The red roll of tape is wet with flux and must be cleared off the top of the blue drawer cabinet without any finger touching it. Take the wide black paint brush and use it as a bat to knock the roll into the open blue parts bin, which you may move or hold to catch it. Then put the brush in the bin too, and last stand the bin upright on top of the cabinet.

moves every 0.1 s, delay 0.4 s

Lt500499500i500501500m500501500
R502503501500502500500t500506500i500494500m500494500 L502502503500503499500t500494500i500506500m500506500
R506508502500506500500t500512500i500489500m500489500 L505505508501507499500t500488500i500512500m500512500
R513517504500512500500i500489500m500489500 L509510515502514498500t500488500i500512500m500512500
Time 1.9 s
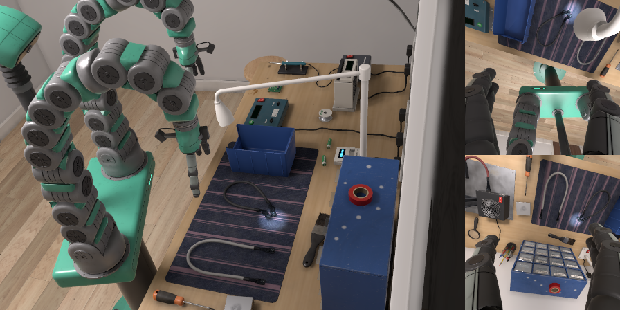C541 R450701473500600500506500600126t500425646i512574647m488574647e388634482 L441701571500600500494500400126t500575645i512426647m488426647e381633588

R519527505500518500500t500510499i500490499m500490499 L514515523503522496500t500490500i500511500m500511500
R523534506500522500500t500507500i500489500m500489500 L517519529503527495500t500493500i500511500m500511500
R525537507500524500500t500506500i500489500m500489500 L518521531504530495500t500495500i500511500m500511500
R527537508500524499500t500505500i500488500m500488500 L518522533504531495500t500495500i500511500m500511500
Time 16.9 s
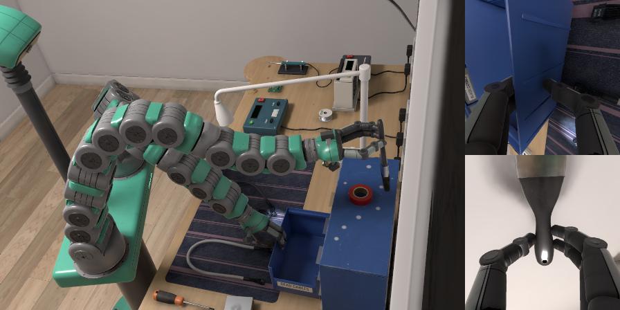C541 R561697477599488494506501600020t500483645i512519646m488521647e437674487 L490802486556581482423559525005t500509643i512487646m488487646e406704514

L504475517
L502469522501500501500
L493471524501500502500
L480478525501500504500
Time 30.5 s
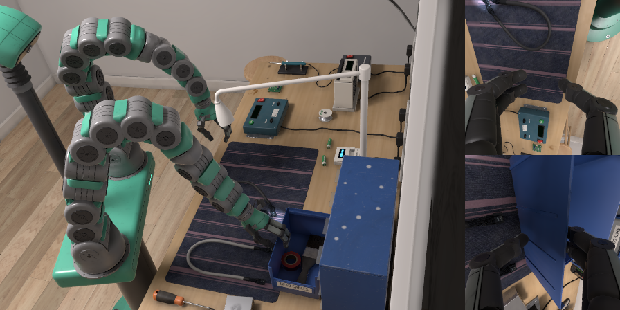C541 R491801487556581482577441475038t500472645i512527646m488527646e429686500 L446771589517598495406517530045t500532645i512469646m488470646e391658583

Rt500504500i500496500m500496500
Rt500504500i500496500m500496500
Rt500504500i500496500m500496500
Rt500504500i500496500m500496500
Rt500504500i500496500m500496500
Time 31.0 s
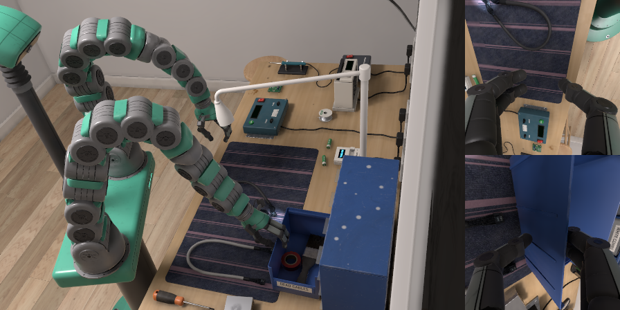C541 R491801487556581482577441475027t500477645i512522646m488522646e429686500 L446771589517598495406517530045t500532645i512469646m488470646e391658583

Rt500504500i500496500m500496500
Rt500504500i500496500m500496500
Rt500504500i500496500m500496500
Rt500504500i500496500m500496500
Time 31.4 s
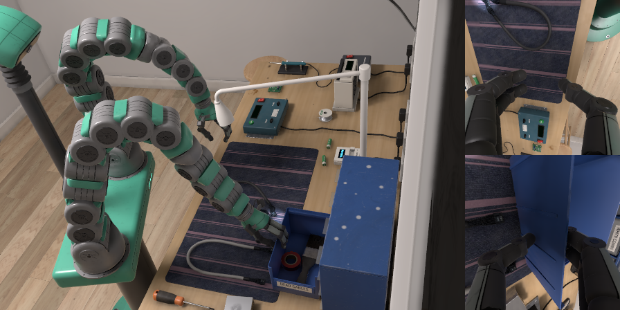C541 R491801487556581482577441475019t500481645i512518646m488518646e429686500 L446771589517598495406517530045t500532645i512469646m488470646e391658583

Rt500504500i500496500m500496500
Rt500499500i500496500m500496500
Rt500498500i500496500m500496500
Ri500501500m500495500
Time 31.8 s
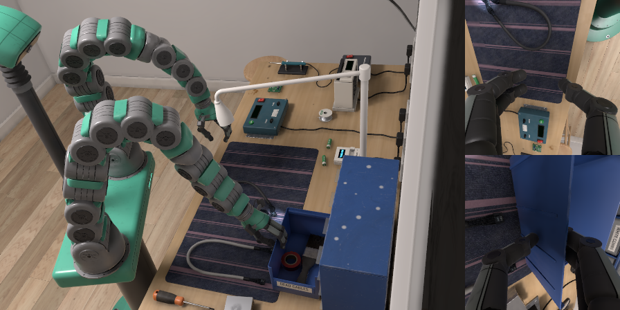C541 R491801487556581482577441475009t500486645i512513646m488513646e429686500 L446771589517598495406517530045t500532645i512469646m488470646e391658583

Rt500505499i500497499m500497499
Rt500518492i500488494m500488494
Rt500528484i500479489m500480488
Rt500529481i500476487m500476486
Rt500528482
Rt500527483
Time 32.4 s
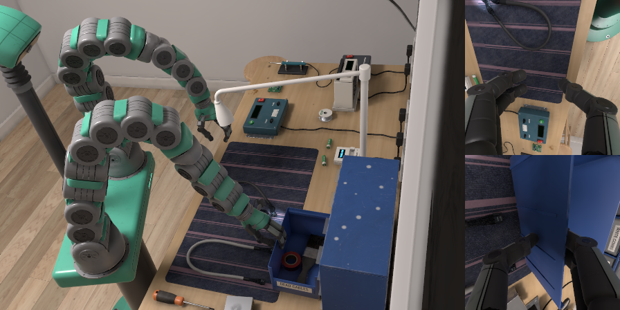C541 R491801487556581482577441475005t500487645i512509646m488508647e429686500 L446771589517598495406517530045t500532645i512469646m488470646e391658583

hold
hold
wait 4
R498493500
R496486501
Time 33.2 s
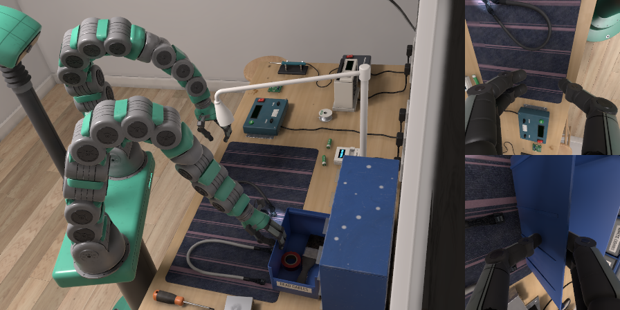C541 R491802487555581482577442475000t500491643i512507645m488506646e429686500 L446771589517598495406517530045t500532645i512469646m488470646e391658583

R494475502
R493465502
R495455502
R497449501
R499444500
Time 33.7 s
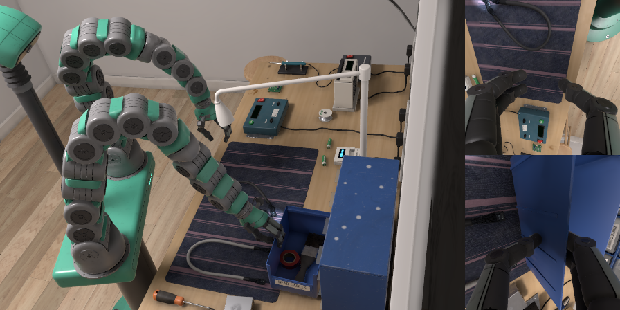C541 R489798487555582482578442475000t500491643i512507645m488506646e427684502 L446771589517598495406517530045t500532645i512469646m488470646e391658583

R500443500
R501443500
R500444500
R500443500
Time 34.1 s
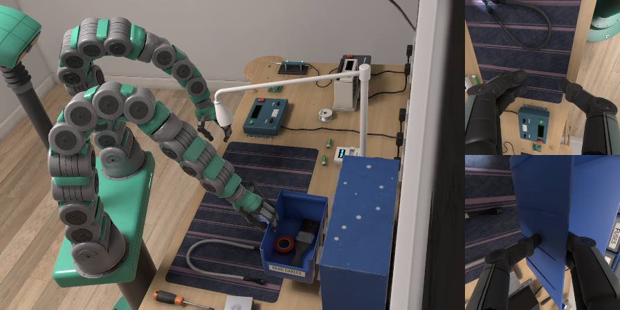C541 R487779488555582482578442475000t500491643i512507645m488506646e413674512 L446771589517599495406517530045t500532645i512469646m488470646e391658582

R500444500e479488511
R501444500
R500444499t500526484i500477486
R502445500
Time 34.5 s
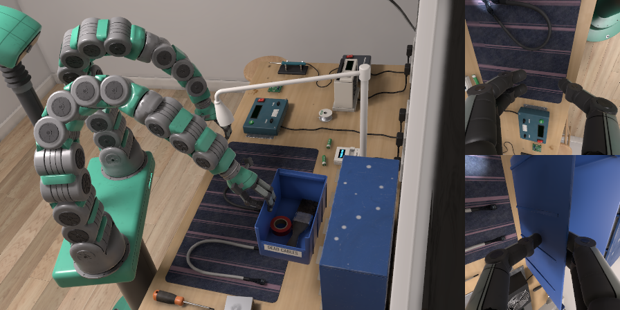C541 R487758488555582482578442475000t500491643i512507646m488506646e400667522 L446771589517599495406517530045t500532645i512469646m488470646e391658582

R505449498
R516459495
R527473491
R539488487
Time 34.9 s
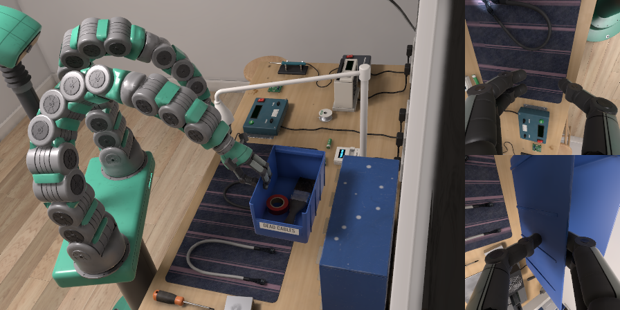C541 R487732488555582482578442475000t500491643i512507645m488506646e392661525 L446771589517598495406517530045t500532645i512469646m488470646e391658582

R547498485
R551503482
R552503483
R550504484
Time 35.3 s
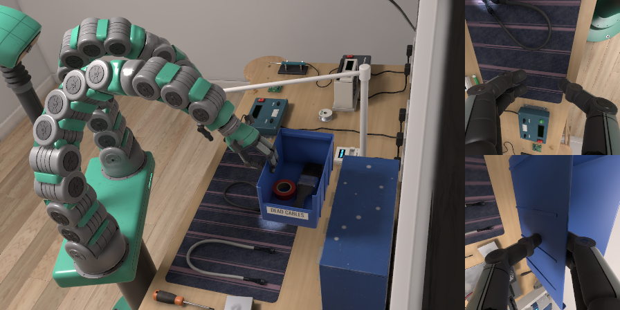C541 R493718486554582482578443475000t500491643i512506645m488506646e396656521 L446771589517598495406517530045t500532645i512469646m488470646e391658583

R547506485
R538509488
R527513491
R516513496
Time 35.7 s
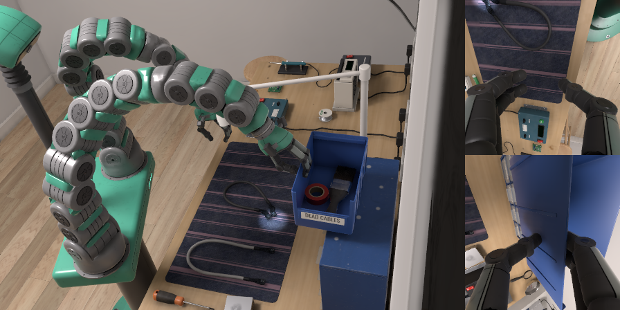C541 R514719479554582482578443474000t500491643i512506645m488506646e416658510 L446771589517598495406517530045t500532645i512469646m488470646e390658583

R506512498
R501507500
R500504500
hold
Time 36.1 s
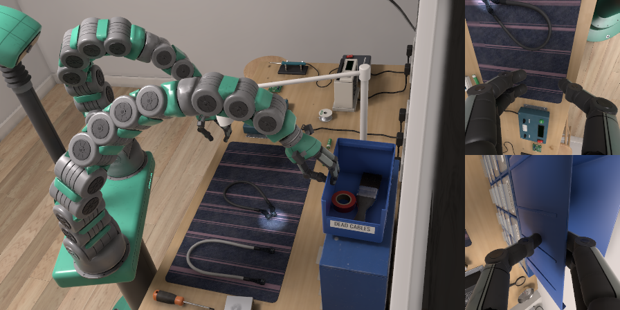C541 R531724474554582482578443475000t500491643i512506645m488506646e430664498 L446771589517598495406517530045t500532645i512469646m488470646e391658583

R500500500499500498500
hold
R500499501
hold
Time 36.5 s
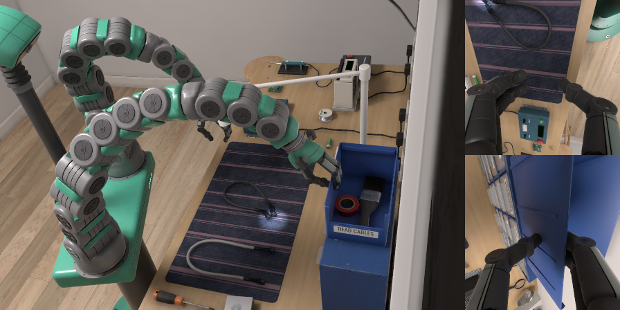C541 R532727473555582482578442475000t500491643i512506645m488506646e432666498 L446771589517598495406517530045t500532645i512469646m488470646e391658583

hold
hold
R500499501
hold
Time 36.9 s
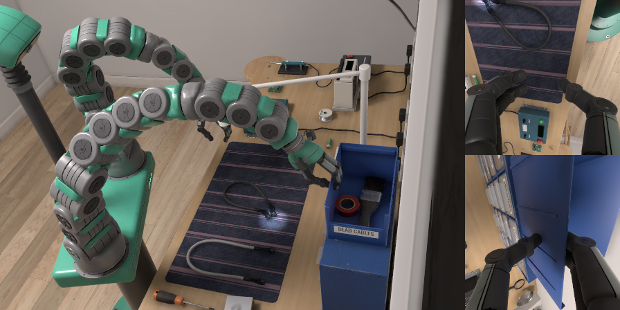C541 R532727473556581482577441475000t500491643i512506645m488506646e431667499 L446771589517598495406517530045t500532645i512469646m488470646e391658583

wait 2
R500501500500500500500t500514494i500487494m500488494
Rt500501500i500499500m500499500
Rt500499500i500501500m500501500
Rt500498500i500501500m500501500
R500500500t500498499i500501499m500501499
R500499500t500497500i500502499m500502499
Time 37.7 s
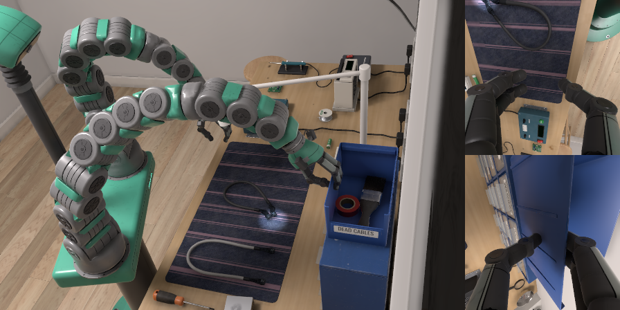C541 R532728474556581482577441475000t500491643i512507645m488506646e431667499 L446771589517598495406517530045t500532645i512469646m488470646e391658583

R500498500t500489501i500511500m500512500
R500496500t500482501i500518500m500519500
R500491500t500480502i500520501m500521501
R500485500i500515501
R498476500
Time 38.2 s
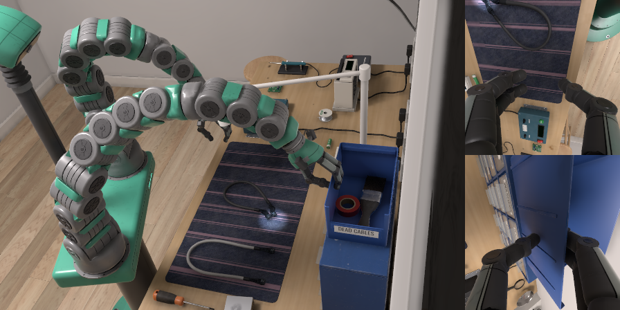C541 R532727474556581482577441475006t500487644i512510646m488510646e431667499 L446771589517598495406517530045t500532645i512469646m488470646e391658583

R495468500i500504500
R485470505m500502500
R473477509e475486516
R460486513
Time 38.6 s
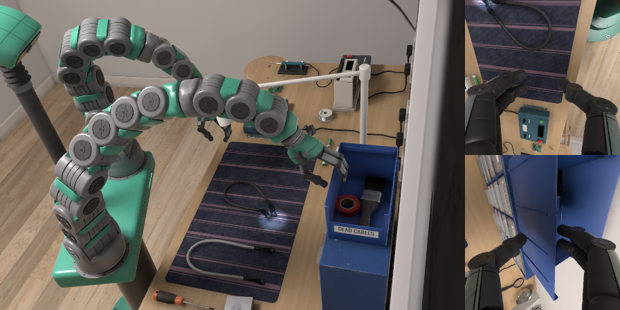C541 R532723474556581482577441475043t500468645i512529646m488529647e431665498 L446771589517598495406517530045t500532645i512469646m488470646e391658583

R452493516
R450497517
R453497516
R464499511
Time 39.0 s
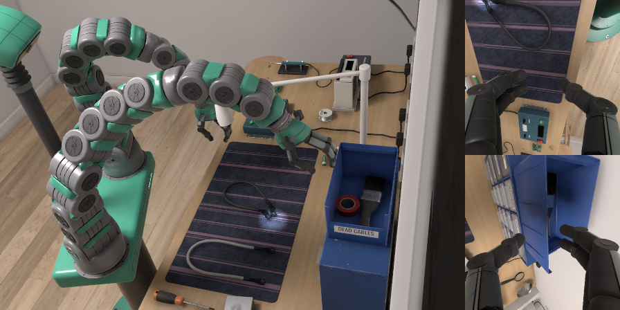C541 R526711476556581482577441475049t500466646i512532647m488533647e424659500 L446771589517598495406517530045t500532645i512469646m488470646e391658583

R477500508 L500500500
R488500504
hold
hold
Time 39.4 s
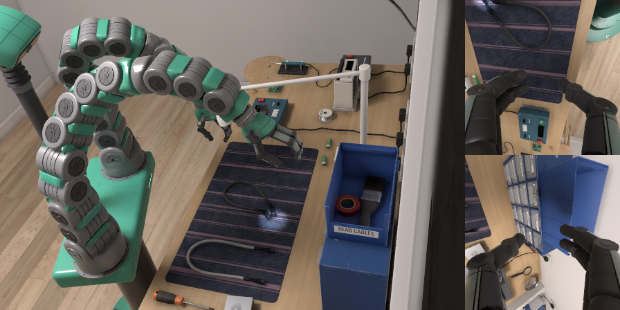C541 R503708483557580482576440475050t500466646i512533647m488533647e405654515 L446771589517599495406517530045t500532645i512469646m488470646e391658583

hold
hold
hold
hold
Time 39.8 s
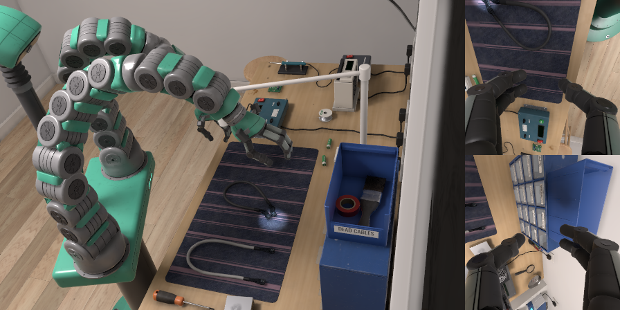C541 R499708484556581482577441475050t500466646i512533647m488533647e400653518 L446771589517598495406517530045t500532645i512469646m488470646e391658583

hold
hold
hold
hold
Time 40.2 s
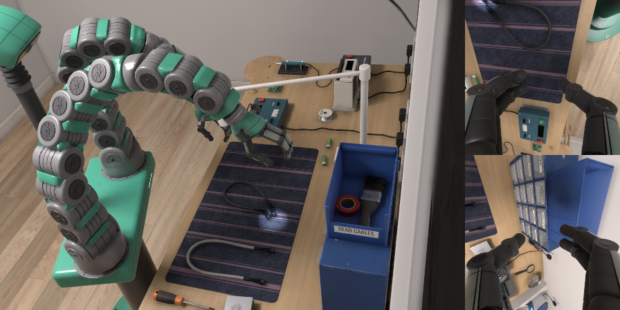C541 R499708484556581482577441475050t500466646i512533647m488533647e400653518 L446771589517598495406517530045t500532645i512469646m488470646e391658583

hold
hold
hold
